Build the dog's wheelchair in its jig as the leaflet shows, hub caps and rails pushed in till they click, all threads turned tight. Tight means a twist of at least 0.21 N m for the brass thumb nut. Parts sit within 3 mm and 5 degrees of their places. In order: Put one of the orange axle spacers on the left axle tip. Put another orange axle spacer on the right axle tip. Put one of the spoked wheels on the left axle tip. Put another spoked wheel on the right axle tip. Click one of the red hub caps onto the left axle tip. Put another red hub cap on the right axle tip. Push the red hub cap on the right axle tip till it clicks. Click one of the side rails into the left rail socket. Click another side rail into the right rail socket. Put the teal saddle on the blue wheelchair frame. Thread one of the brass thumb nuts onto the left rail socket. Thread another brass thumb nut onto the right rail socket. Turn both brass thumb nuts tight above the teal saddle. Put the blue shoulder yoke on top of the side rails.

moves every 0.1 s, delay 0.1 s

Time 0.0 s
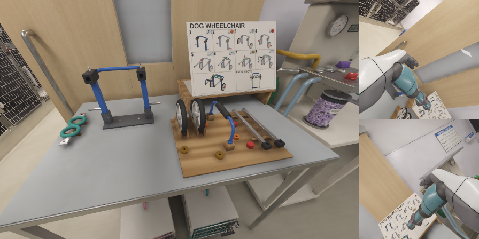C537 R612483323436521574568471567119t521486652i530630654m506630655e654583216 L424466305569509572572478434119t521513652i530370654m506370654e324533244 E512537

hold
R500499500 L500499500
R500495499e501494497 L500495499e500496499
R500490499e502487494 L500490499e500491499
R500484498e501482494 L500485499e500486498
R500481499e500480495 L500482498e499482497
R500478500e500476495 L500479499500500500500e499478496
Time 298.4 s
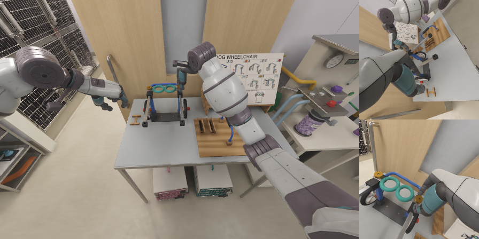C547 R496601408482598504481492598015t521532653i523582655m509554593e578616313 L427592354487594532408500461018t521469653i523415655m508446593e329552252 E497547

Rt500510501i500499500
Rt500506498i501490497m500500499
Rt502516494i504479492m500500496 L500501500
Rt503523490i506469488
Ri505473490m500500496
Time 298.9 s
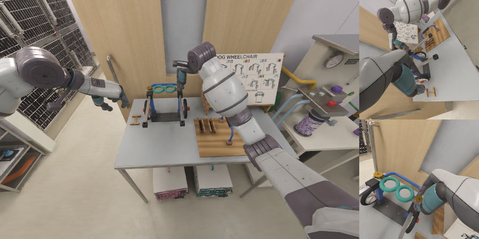C547 R496601408482598504481493598009t522537653i525577654m509554590e578616313 L428593354487594532408500461018t521469653i523415655m508446593e329552252 E497547

R500499500500504500500t502523493i502476492m500500496
R500499499500509501500t502524492i501476491m500500496
R501499499500512501500t502525492i502475490m500500496
R502500499500512500500t504525492m500500496
R502500500500512500500m500500496
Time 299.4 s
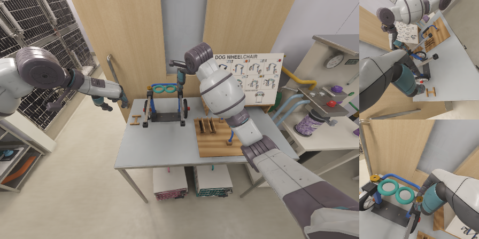C547 R496601408481598506494493600007t520537652i524576654m509554584e576617312 L428593354487594532408500461018t521469653i523415655m508446593e330552252 E497547

R503500499500513500500
R503500499500513500500i504476491m500501497
R504500499500512500500
R504500500500508499500
R504500500500504499500
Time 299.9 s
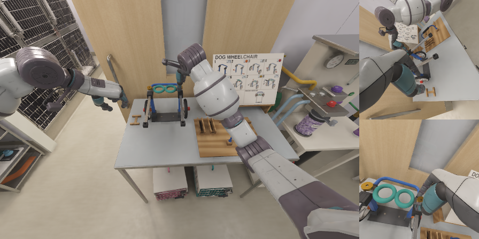C547 R495601408482598510513493599007t519538652i524575654m509555579e571618312 L428593354487594532408500461018t521469653i523415655m508446593e330552252 E497547

R505500500t508525492m500501499
hold
hold
R505500499500506500500
R505500499500511500500
R504500499500513500500
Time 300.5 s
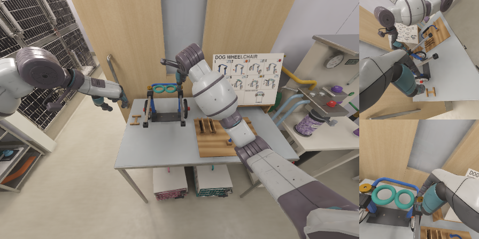C547 R495601408483598511519493598008t518538652i524575654m509556578e570618313 L428593354487594532408500461018t521469653i523415655m508446593e330552252 E497547

R504500499499513500500t510526491i504477491
R505500499499509500500
Rt506523492
hold
hold
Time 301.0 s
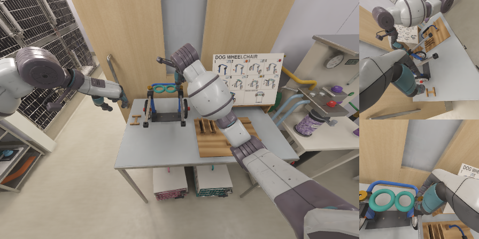C547 R495601408483598512531494595005t522540652i525574654m509556578e566619313 L428593354487594532408500461018t521469653i523415655m508446593e330552252 E497547

hold
R504500499500507500500e500498502
R504500499500511500500e502494506
R504500498500513500500e504490508
R504500498500513500500e501492506
R505500499500509499500t505523492i503474490
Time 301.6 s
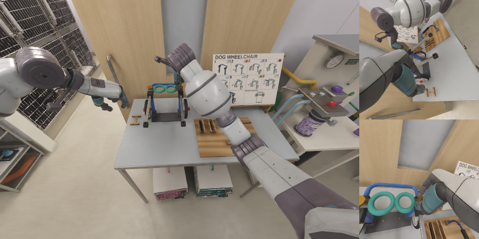C547 R495601407484598514543494590004t519541652i526574654m509556578e566615316 L428593354487594532408500461018t521469653i523415655m508446593e330552252 E497547

R505500499500505499500
hold
Rt508524493i502478491
hold
hold
Rt509525492i503476490
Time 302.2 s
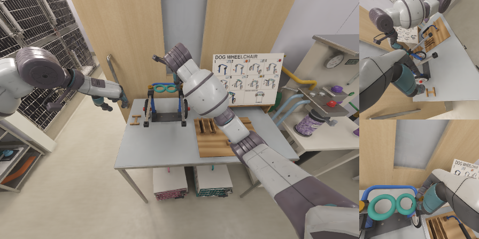C547 R495601408485598515547493588001t515542651i526569654m509556578e566615316 L428593354487594532408500461018t521469653i523415655m508446593e330552252 E497547

hold
R502500499500500500500
R502500499t510526491i505476489
hold
hold
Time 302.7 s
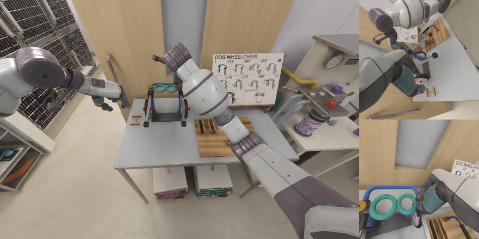C547 R494600408485598515546493588000t513542651i525567653m509556578e565615316 L428593354487594532408500461018t521469653i523415655m508446593e330552252 E497547

Rt510522493i504480492
Rt504509498i501492497
Rt500499500i499500500
Ri498502500
Rt500499500i499501500
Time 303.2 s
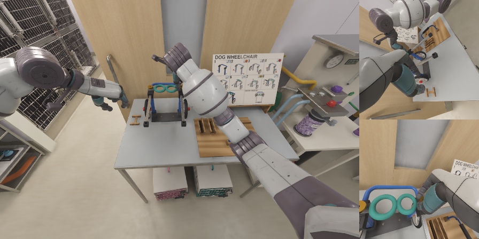C547 R494600408485598515547493588001t512541651i525568654m509556578e565615316 L428593354487594532408500461018t521469653i523415655m508446593e330552252 E497547

Rt501499500i499501500
Rt501498500i499503500
Rt503493500i498510500m500500502
Rt507488501i497517500m500498505
Rt509485502i496520500m500498510
Rt510486502i497516500m500499505
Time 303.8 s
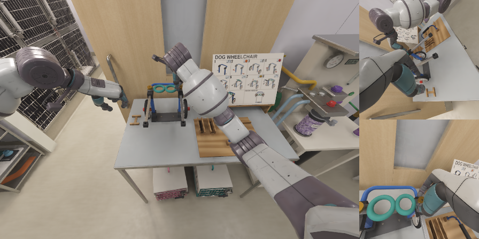C547 R495600408485598515547493588019t518530652i523584654m509554584e565615316 L427593354487594532408500461018t521469653i523415655m508446593e329552252 E497547

Rt504497501i499504501m500500508
Rt500503500i500497501
Rt498505500m500500505
Rt499504500i500496500
Ri500498500
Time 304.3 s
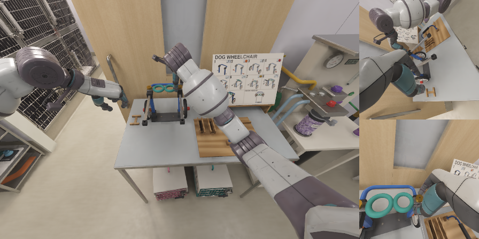C547 R495600408485598515547493588021t521529653i522587655m509554592e565615316 L428593354487594532408500461018t521469653i523415655m508446593e329552252 E497547

hold
hold
hold
R502493499500501500500t500499500i500501500
R503484499500500499500
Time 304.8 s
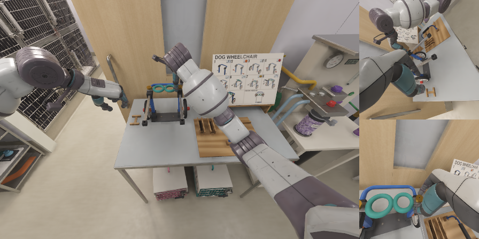C547 R495600408486598515547493588020t521530653i522586655m509554592e565615316 L427593354487594532408500461018t521469653i523415655m508446593e329552252 E497547

R503473499500493496500
R504470498500485493500
R514482490500477489500
R526501481500471487500e550496491
R536516474500468485500e563502480
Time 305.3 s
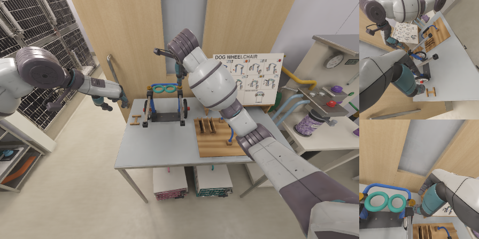C547 R500590405495599513524488596021t521529653i522587655m509554592e571608320 L428593354487594532408500461018t521469653i523415655m508446593e330552252 E497547

R540519471500468485500e566501474
R540521470499468485500
R539523470499468484500
R539524470499468484500
R539523470499468483500
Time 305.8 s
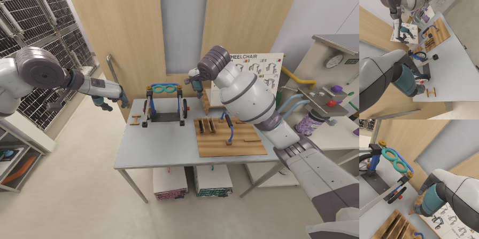C547 R520600390516597517464489593021t521529653i522587655m509554592e603608307 L427593354487594532408500461018t521469653i523415655m508446593e329552252 E497547

R540523469499468483500
R541524469499468483500
R541524468499469483500
R540523468499469482500
R540524470499470482500
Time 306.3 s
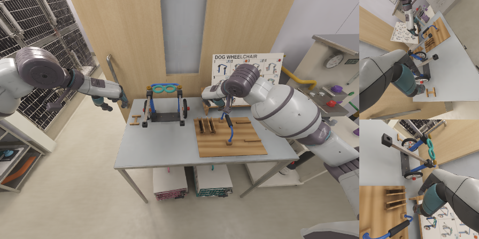C547 R541611375533589532420509559021t521529653i522587655m509554592e632599288 L427593354487594532408500461018t521469653i523415655m508446593e329552252 E497547

R539526473499471482500
R535528483500475485500
R529529494500481488500
R520524502499489493500
R511517506499495497500
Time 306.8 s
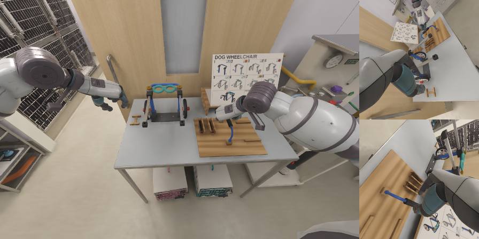C547 R559625367539578549408533520021t521529653i522587655m509554592e649587271 L427593354487594532408500461018t521469653i523415655m508446593e329552252 E497547

R505509505
hold
hold
hold
hold
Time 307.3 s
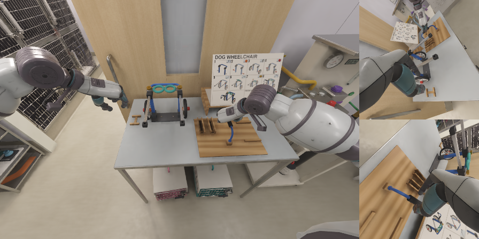C547 R561628368539578550408535518021t521529653i522587655m509554592e651586269 L427593354487594532408500461018t521469653i523415655m508446593e329552252 E497547

hold
R501504503
R502508506
R503510508500499500500
R504510508
R505510506
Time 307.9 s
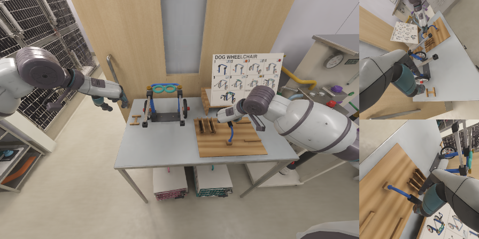C547 R562631371538578550408534517021t521529653i522587655m509554592e650587270 L428593354487594532408500461018t521469653i523415655m508446593e329552252 E497547

R503508504
R502504503
hold
hold
hold
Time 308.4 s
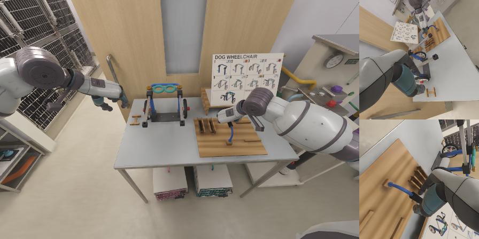C547 R563634373538578550408535517021t521529653i522587655m509554592e650588269 L428593354487594532408500461018t521469653i523415655m508446593e329552252 E497547

Rt500503500i500496500
Rt500507500i501493500
Rt500510500i501490500
Rt500511500i501489500
Rt500509500i500495500
Rt500501499i500497499
Rt502508497i502489496m500500498
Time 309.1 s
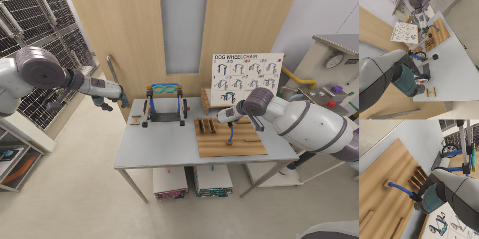C547 R563633373538578550408535517007t521539654i523578656m509554592e650588269 L427593354487594532408500461018t521469653i523415655m508446593e329552252 E497547

R500500500t502516494i503481493m500499496
R500496500t502520494i503480493
R500488500t502520494m500500496
R500479500500499500500m500500496
R500471499500496500500m500500496
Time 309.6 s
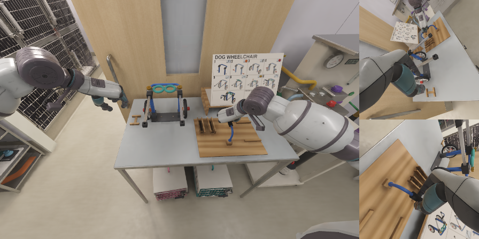C547 R563632373538578550408535517005t521539653i524576654m509554588e650587270 L427593354487594532408500461018t521469653i523415655m508446593e329552252 E497547

R497462497500490500500m500500496 L500500500
R493453495500483501500
R482451492499478502500m500500496
R469455489499476502500
R458460486499476502500
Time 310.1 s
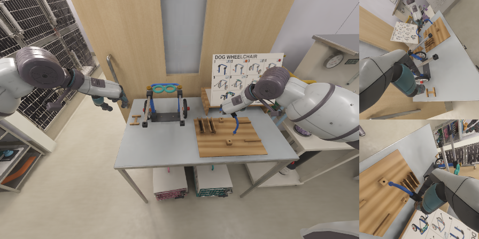C547 R560611371526578557406534496005t521539653i524576654m509554582e652579272 L427592354487594532408500461018t521469653i523415655m508446593e329552252 E497547

R454461485499476501500m500501498
R453461485500475501500
R454462486500475501500
R455462486500476501500
R454462486500476500500
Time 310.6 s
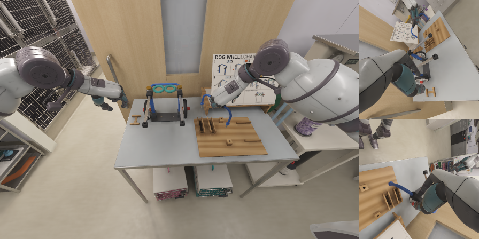C547 R534589362495578562418532453006t521539653i524576654m509555579e641579291 L428593354486594532408500461018t521469653i523415655m508446593e329552252 E497547

R452463486500475500500
R450466486501474500500
R448475485501474499500e458493543
R445486484502474499500
R444497484502475499500
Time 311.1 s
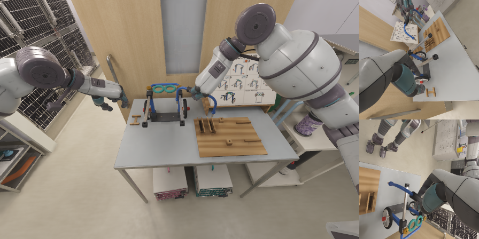C547 R510573355471577557444534425006t521539653i524576654m509555579e625577309 L428593354486594532408500461018t521469653i523415655m508446593e329552252 E497547

R445507485502476500500
R450513486502479500500
R458514489502482500500
R471514492501488500500
R486515495500494500500
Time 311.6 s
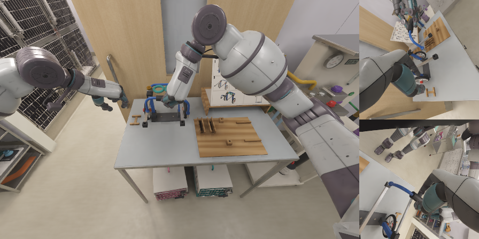C547 R483576347451576544478538410006t521539653i524576654m509555579e602580324 L428593354486594532408500461018t521469653i523415655m508446593e330552252 E497547

R496512498500498500500
hold
hold
hold
hold
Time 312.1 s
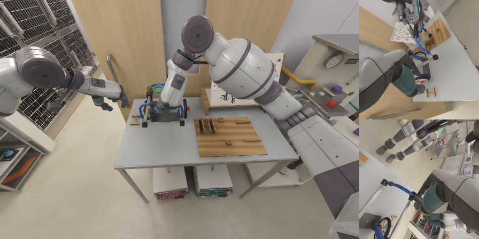C547 R478581346449576541483538409006t521539653i524576654m509555579e598583324 L427592354487594532408500461018t521469653i523415655m508446593e329552252 E497547

hold
hold
hold
R500502500500499500500
R500504501500499499500
R500505501
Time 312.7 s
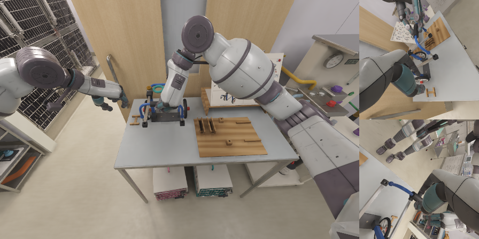C547 R478581346449576540484538409006t521539653i524576654m509555579e598583324 L427593354487594532408500461018t521469653i523415655m508446593e329552252 E497547

R500503501
R500504500501499499500
R500504500
R500504500
R500503501
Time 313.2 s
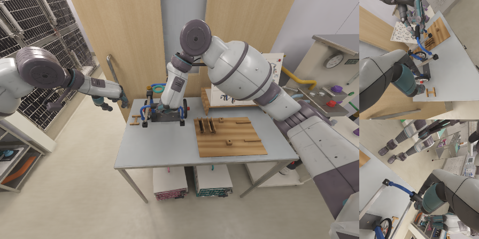C547 R478583346450576541486539409006t521539653i524576654m509555579e598583324 L428593354487594532408500461018t521469653i523415655m508446593e329552252 E497547

R500502501500499499500
hold
R499500499500500500500
hold
hold
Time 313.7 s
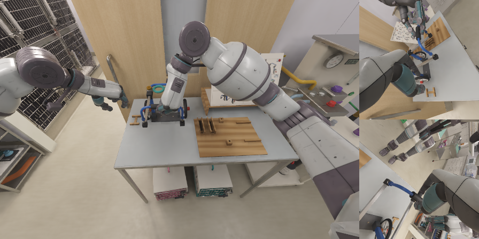C547 R478584346450577540487539409006t521539653i524576654m509555579e598584324 L428593354487594532408500461018t521469653i523415655m508446593e329552252 E497547

hold
hold
R500497500
R500496500
R500496500
hold
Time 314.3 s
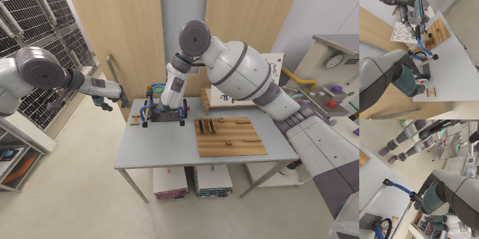C547 R478583346450577540486539409006t521539653i524576654m509555579e598583324 L428593354487594532408500461018t521469653i523415655m508446593e329552252 E497547

hold
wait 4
R500501500
R501503500
R501505501
R501505501499500501500
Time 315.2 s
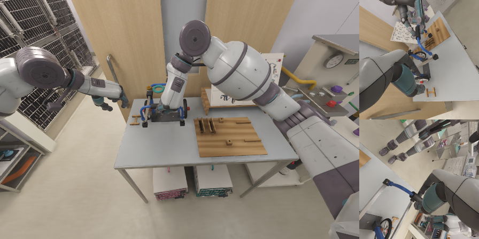C547 R479584346450577540486539409006t521539653i524576654m509555579e598583324 L428593354487594532408500461018t521469653i523415655m508446593e329552252 E497547

R500505500
R500505500500500500500
R500505500
R500505500
R500506499
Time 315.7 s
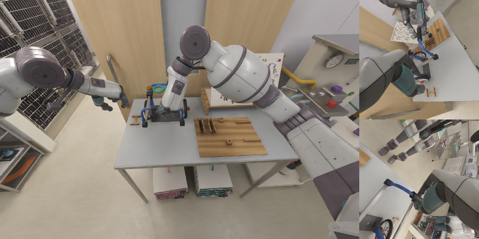C547 R479587346450577540486539409006t521539653i524576654m509555579e599585323 L428593354487594532408500461018t521469653i523415655m508446593e329552252 E497547

R500506500
R500505500
R500505500
R500504500
hold
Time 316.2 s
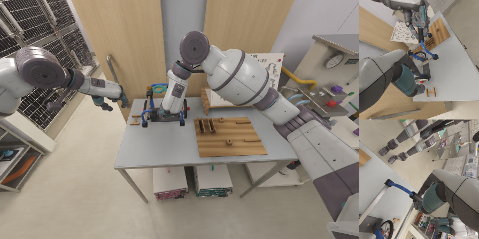C547 R479590346450577540486539409006t521539653i524576654m509555579e599587322 L428593354487594532408500461018t521469653i523415655m508446593e329552252 E497547

hold
hold
R500500500
R500502501
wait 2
R500500500
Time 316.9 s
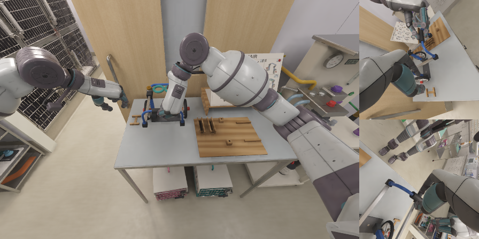C547 R479590347450577540486539409007t521538653i524576655m509555579e599587322 L428593354487594532408500461018t521469653i523415655m508446593e329552252 E497547

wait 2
Rt501510497i501490497
Rt501500500i500499500
Rt500499500i500501500
hold
Rt500500499i500501500
Rt500499500
Rt500495500i499505500m500500501
Rt500490500i499510499m500499507
Rt500489501i498512500m500500507
Rt500493500i499508500m499500508
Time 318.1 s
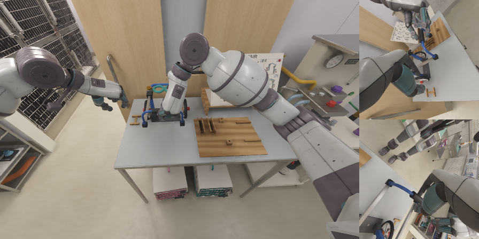C547 R479590347450577540486539409019t521530653i523585654m509554583e599587322 L428593354487594532408500461018t521469653i523415655m508446593e329552252 E497547

Rm499500507
Rt500499500m500500506
Rm500500503
Rm500500502
R502497499m500500501
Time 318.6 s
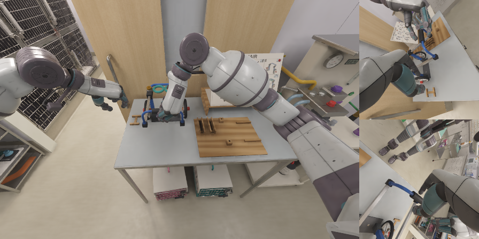C547 R479590347450577540486539409027t521525653i522591655m509554592e599587322 L428593354487594532408500461018t521469653i523415655m508446593e329552252 E497547

R505492496
R509487493
R512482492
R516477495
R521472500499500500500
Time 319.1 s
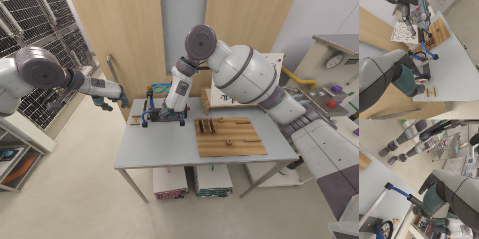C547 R483584344450576540486539409027t521525653i522591655m509554593e602585322 L428593354487594532408500461018t521469653i523415655m508446593e329552252 E497547

R530472506e521481496
R541475509
R544479509
R539483507
R529487506
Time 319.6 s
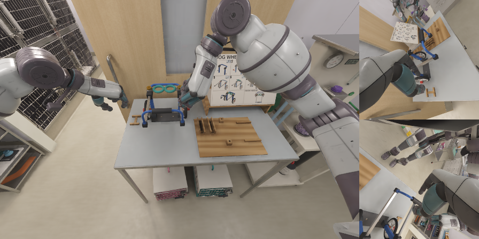C547 R503570347449577540486538409027t521525653i522591655m509554593e616576317 L427593354487594532408500461018t521469653i523415655m508446593e329552252 E497547

R519492504
R511495503
hold
hold
hold
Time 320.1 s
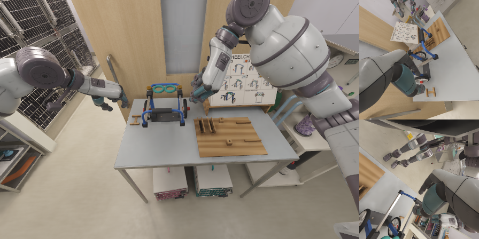C547 R509568348450577539486538409027t521525653i522591655m509554593e620574315 L428593354487594532408500461018t521469653i523415655m508446593e329552252 E497547

hold
hold
hold
hold
hold
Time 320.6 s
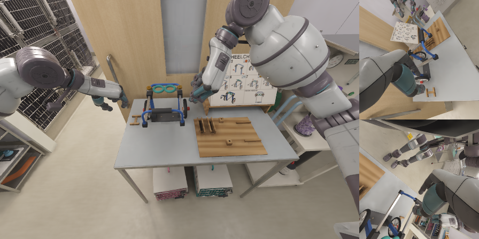C547 R508568348450577540486538409027t521525653i522591655m509554593e619574315 L428593354487594532408500461018t521469653i523415655m508446593e329552252 E497547

hold
hold
hold
hold
hold
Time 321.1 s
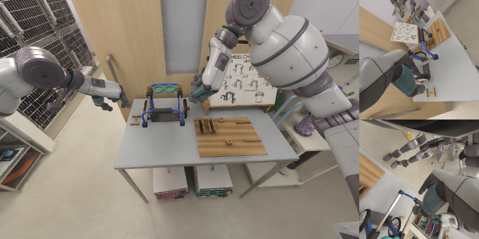C547 R508568348450577540486538409027t521525653i522591655m509554593e619574315 L428593354487594532408500461018t521469653i523415655m508446593e329552252 E497547

done
